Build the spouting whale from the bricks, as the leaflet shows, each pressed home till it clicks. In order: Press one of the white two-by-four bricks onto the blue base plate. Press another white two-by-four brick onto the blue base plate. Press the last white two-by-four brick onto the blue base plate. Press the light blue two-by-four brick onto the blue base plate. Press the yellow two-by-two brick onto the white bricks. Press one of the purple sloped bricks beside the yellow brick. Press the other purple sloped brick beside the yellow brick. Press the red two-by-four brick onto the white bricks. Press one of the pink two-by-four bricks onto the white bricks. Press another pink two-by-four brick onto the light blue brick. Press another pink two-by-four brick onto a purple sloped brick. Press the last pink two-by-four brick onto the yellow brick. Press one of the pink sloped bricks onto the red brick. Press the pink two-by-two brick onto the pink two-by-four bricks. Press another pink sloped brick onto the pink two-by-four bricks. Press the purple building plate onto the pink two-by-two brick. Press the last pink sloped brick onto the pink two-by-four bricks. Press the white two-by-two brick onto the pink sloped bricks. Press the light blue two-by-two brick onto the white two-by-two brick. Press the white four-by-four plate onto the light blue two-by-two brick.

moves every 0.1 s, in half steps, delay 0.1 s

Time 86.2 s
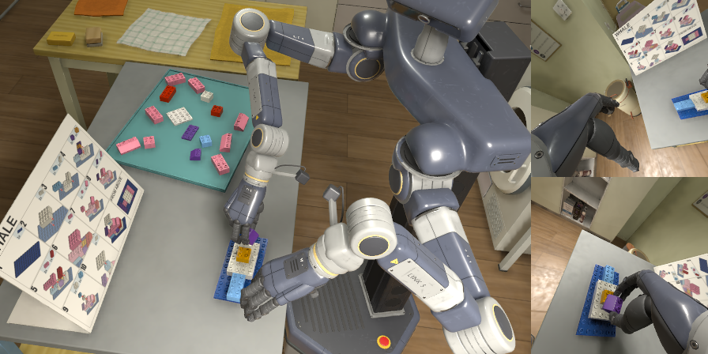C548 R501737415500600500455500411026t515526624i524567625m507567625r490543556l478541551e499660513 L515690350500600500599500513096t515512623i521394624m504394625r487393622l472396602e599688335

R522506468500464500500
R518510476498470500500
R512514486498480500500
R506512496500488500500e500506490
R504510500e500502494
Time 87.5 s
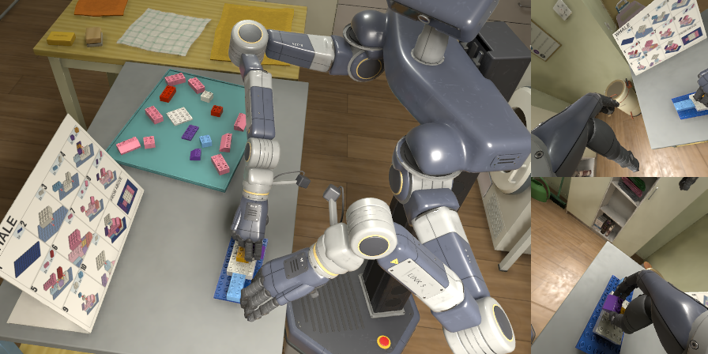C548 R506741408500600500481500402026t515526624i524567625m507567625r490543556l478541551e498665508 L515690350500600500599500513096t515512623i521394624m504394625r487393622l472396602e599688335

R502524502496500504500
R500528502
R498524502
R498516502
R500508502
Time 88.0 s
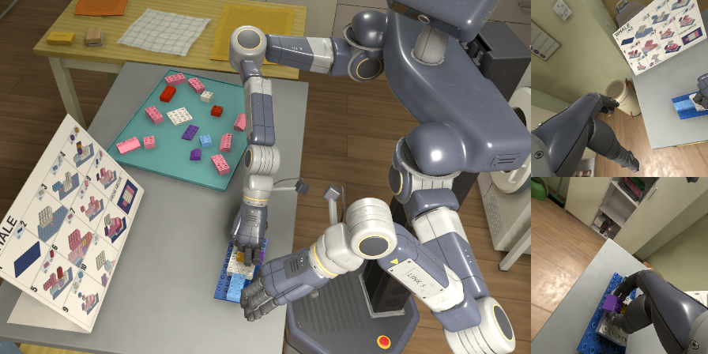C548 R505747408499600498481498402026t515526624i524567625m507567625r490543556l478541551e498668508 L515690350500600500599500513096t515512623i521394624m504394625r487393622l472396602e599688335

R502504504
hold
hold
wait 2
R500508502
R500514502
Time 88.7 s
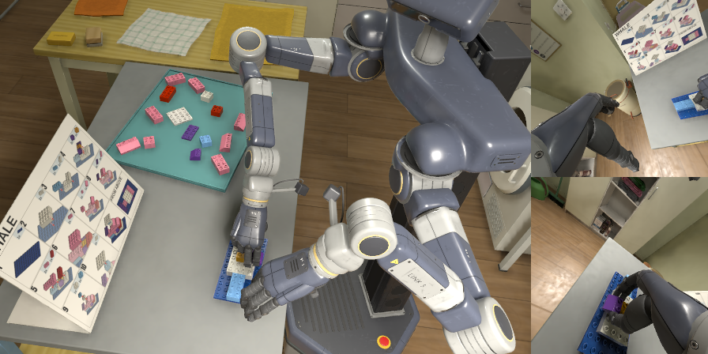C548 R505748408499600498481498402026t515526624i524567625m507567625r490543556l478541551e498669508 L515690350500600500599500513096t515512623i521394624m504394625r487393622l472396602e599688335

R502516502502500498500
R502518502504500498500t503524492
R502518502
R502518504
R502512504e500500498
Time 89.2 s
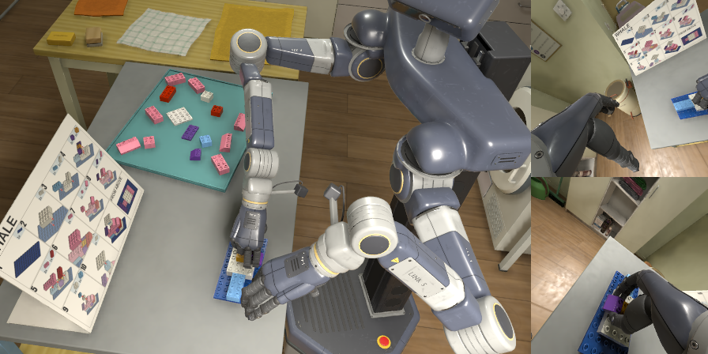C548 R505749408499600499481499402026t515525624i524566625m506566624r490543556l478541551e498670507 L516689350500600500599500513096t515512623i521394624m504394625r487393622l472396602e599688335

R502506506500500500500e500494502
R502504504498500502500
R502504504
R502504504
R502504504
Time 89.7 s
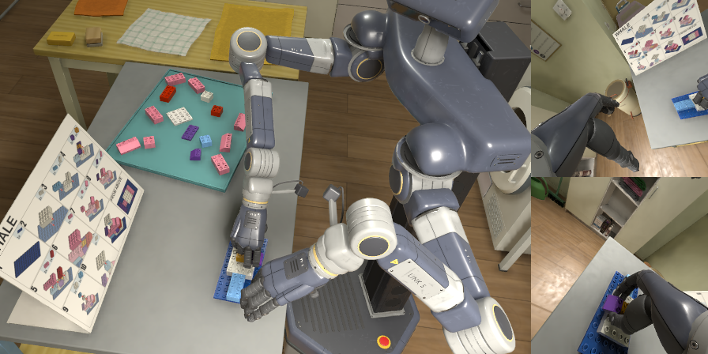C548 R505748408499600498481498402026t515525624i524566625m507566625r490543556l478541551e498669507 L515690350500600500599500513096t515512623i521394624m504394625r487393622l472396602e599688335

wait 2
R502502504t501513497i499495499m500494498
R502500504t499500500i500499500m500499500
R502498504t500498500i500501500m500501500
R502494504t500497500i500502500m500502500
R502482502t500497500i500504500m500504500
R502466504t500496500i500506500m500506500r500499502l500499501
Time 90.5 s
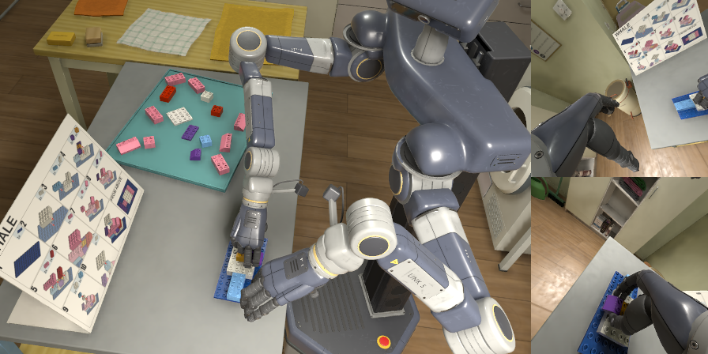C548 R505748408499600499481499402031t515523624i524568625m507568625r490543556l478541551e498669507 L515690350500600500599500513096t515512623i521394624m504394625r487393622l472396602e599688335

R496456516500498500500r500500504l500499504
R488454532r500499504l500499503
R474468558500496500500l501499505e502482562
R462486580500494500500r500497504l501499504e506490582
R458496590500494500500r500498504l501499504e512502592
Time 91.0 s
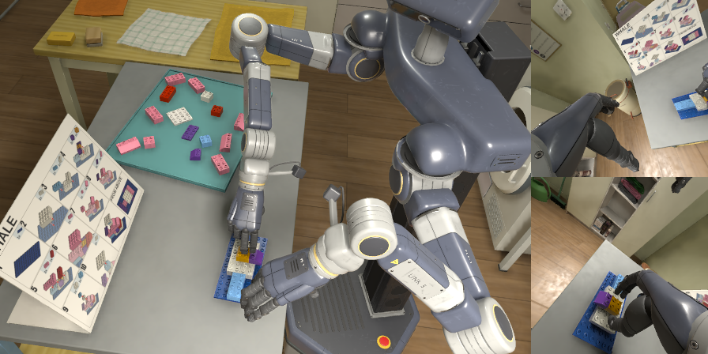C548 R502738415499600499483499402040t514519624i524574625m507574625r490542560l478540555e498663517 L516690350500600500599500513096t515512623i521394624m504394625r487393622l472396602e599688335

R458500594500496500500r500499504l500500502e516518590
R458498594500496500500l500500501e522520588
R458502594502494498500r500500502l500500501e528524586
R458502594502494498500e532532580
R456500592500494500500e536532576
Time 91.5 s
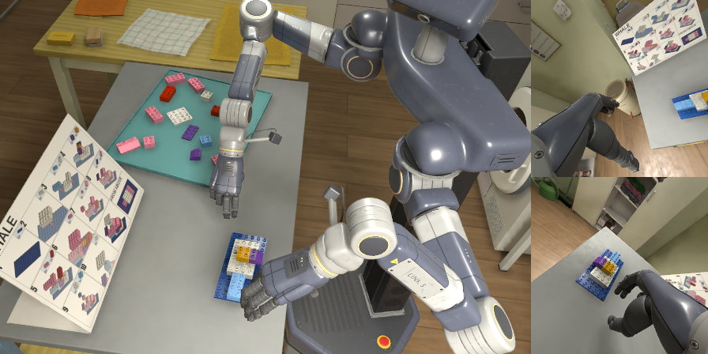C548 R490738441499600499487499401041t514519624i524574625m507574625r490540565l479539559e504667542 L516690350500600500599500513096t515512623i521394624m504394625r487393622l472396602e599688335

R456502594500494500500e536530566
R456502594502494500500
R458500592502494500500
R456500594502494500500e532520538
R456502594e530512534
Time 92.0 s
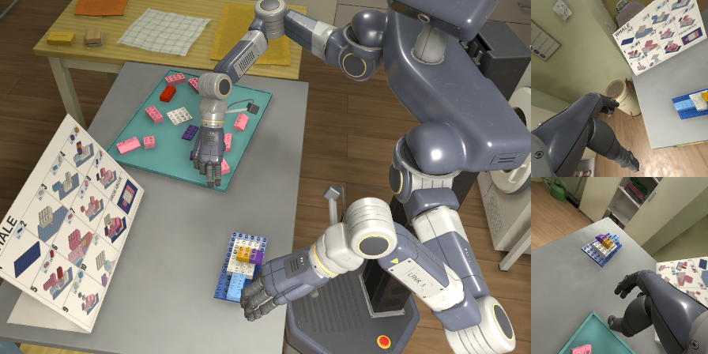C548 R477738467500600499493499400041t514519624i524574625m507574625r490540566l479539560e515676560 L515690350500600500599500513096t515512623i521394624m504394625r487393622l472396602e599688335

R458502592502496500500e526518526
R460502588502494500500e520518518
R462502582500494500500e516508514
R470508568
R476510550502498500500
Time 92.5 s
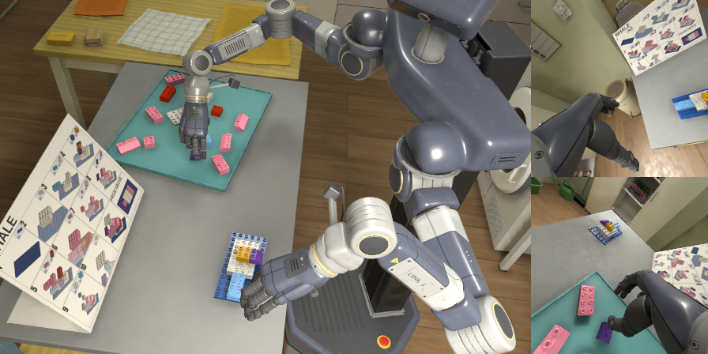C548 R466739492500600499497499400041t514519624i524574625m507574625r490540566l479539560e522680567 L515690350500600500599500513096t515512623i521394624m504394625r487393622l472396602e599688335

R486516530
R494520514502498502500
R500516506
R502508502500500500500
hold
